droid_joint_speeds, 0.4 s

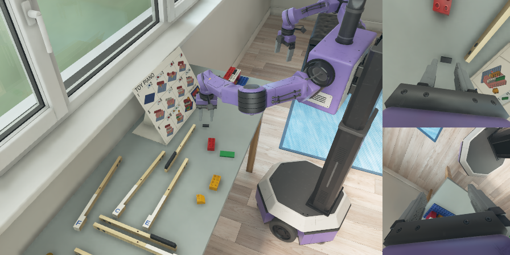R joints 111 65 76 134 -47 -105 40, 366 -196 901, 0 0 -100, -88 48 0, 94. L joints 117 72 46 107 -63 -84 0, 462 375 788, 0 0 -100, 82 57 0, 40. Torso joints 660. Base. Camera -211 1339 1763, 47 -59 -66, -79 -61 -1

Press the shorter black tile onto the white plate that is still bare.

[0.00, 0.00, 0.00, 0.00, 0.00, 0.00, 0.00, 0.00, 0.00, 0.00, -0.01, -0.01, 0.00, 0.02, -0.03, 0.57, 0.000, 0.000, 0.000, 0.000]
